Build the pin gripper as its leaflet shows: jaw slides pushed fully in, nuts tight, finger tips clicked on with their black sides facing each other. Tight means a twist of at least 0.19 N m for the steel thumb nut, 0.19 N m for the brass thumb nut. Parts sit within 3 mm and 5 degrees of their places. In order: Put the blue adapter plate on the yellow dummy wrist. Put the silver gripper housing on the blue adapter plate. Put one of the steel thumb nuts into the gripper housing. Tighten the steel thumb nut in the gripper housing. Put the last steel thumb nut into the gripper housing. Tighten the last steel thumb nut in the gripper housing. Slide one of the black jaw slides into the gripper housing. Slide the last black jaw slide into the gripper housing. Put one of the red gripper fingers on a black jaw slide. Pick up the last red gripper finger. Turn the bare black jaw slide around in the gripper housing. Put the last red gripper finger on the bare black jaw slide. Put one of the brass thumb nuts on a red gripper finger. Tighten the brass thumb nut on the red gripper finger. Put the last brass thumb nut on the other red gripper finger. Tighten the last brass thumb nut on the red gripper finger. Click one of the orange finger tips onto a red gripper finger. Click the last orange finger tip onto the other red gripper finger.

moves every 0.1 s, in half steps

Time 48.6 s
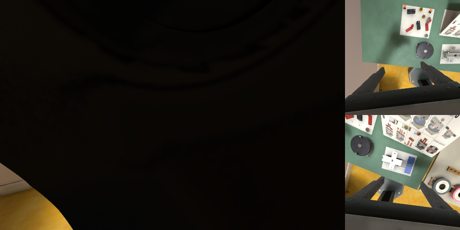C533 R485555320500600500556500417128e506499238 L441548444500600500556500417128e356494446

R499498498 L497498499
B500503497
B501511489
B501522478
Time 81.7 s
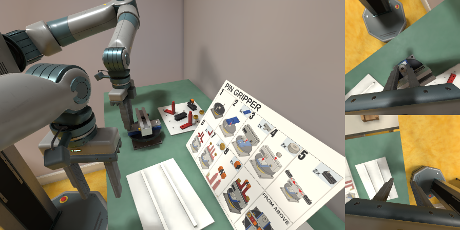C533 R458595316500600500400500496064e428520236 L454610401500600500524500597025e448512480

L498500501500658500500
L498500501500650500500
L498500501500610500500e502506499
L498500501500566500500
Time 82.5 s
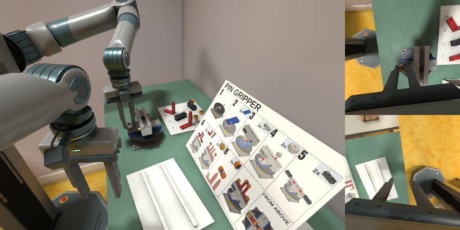C533 R458595316500600500400500496064e428520236 L454610401500600500591500541025e448513480

L498500501500500500510
L498500501500500500509
L498500501500492500500
L498498501500452500500
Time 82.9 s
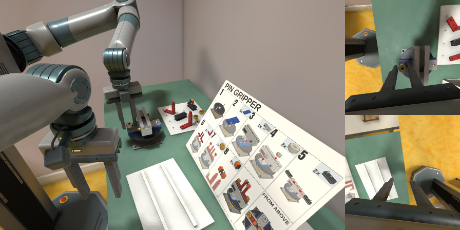C533 R458595316500600500400500496064e428520236 L454610401500600500591500541034e448513480

L498498501500408500500
L498498501500372500500e501494496
L498498501500354500500
L498498501502348499500
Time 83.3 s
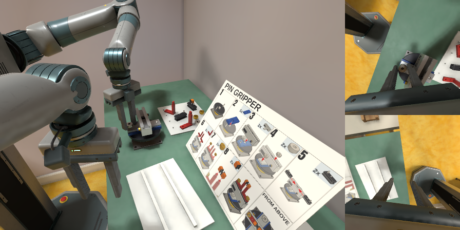C533 R458595316500600500400500496064e428519236 L454610401499600500555500583034e448512480

L498498501502346499500e501492496
L498498501502344499500
L498498501499344498500e499490496
L496498501499344498500
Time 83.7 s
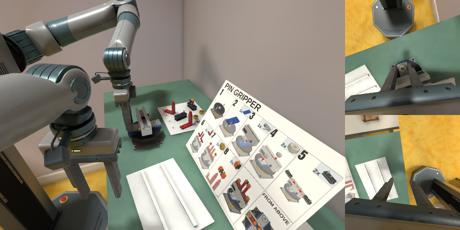C533 R458595316500600500400500496064e428520236 L454610401500600500476500597034e448511479

L496500501500344500500e499490496
L498500501500344500500
L498498501500344500500
L498498501500344500500e500492494
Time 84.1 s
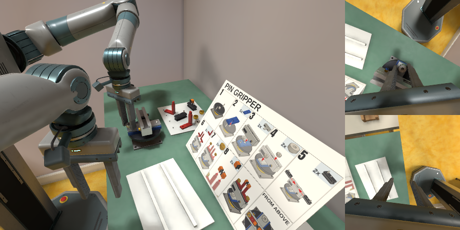C533 R458595316500600500400500496064e428520236 L454610401500600500417500556034e448509479

L498498501500344500500
L498498501500344500500
L498498501500344500500e500490494
L498498501500344500500
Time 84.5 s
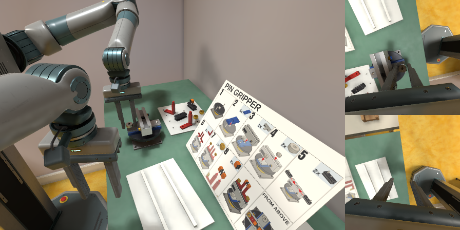C533 R458595316500600500400500496064e428520236 L454610401500600500406500467034e448508478

L498498501500344500500
L498498501500344500500e500488494
L499498503500344500500
L499498503500344500500
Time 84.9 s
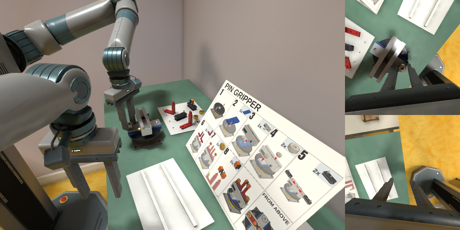C533 R458595316500600500400500496064e428520236 L454610401500600500461500408034e448506477

L498498501500344500500e500488494
L498498501500344500500
L498498501500344500500e499486492
L498498501500344500500
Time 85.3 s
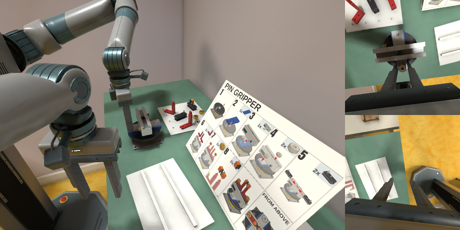C533 R458595316500600500400500496064e428519236 L454610401500600500542500409034e447504476

L498498501500350500500
L498498501499390498500e499490496
L498498501499434498500
hold
